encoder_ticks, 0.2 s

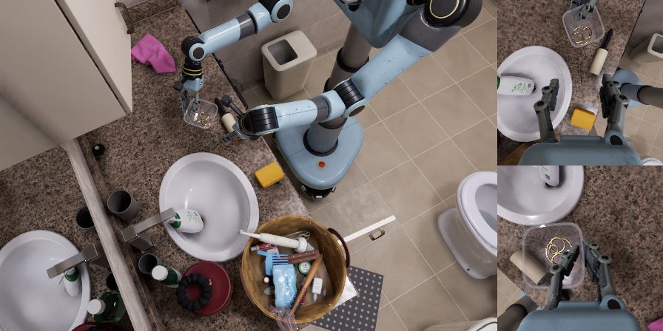R joints 36 -8 57 17 -67 139, 652 -78 101, 40 40 -83, 66 -75 -4, 3. L joints 32 -3 85 27 -103 120, 566 111 209, 18 -48 -86, -94 -34 0, 72. Torso joints 643. Camera 769 615 1234, -17 -34 -93, -88 47 -1
2453,1960,2695,2243,1288,3630,3,2413,2015,3011,2351,878,3418,72,643

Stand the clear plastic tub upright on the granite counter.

2434,1979,2692,2248,1351,3698,0,2405,2020,3029,2342,890,3463,72,643
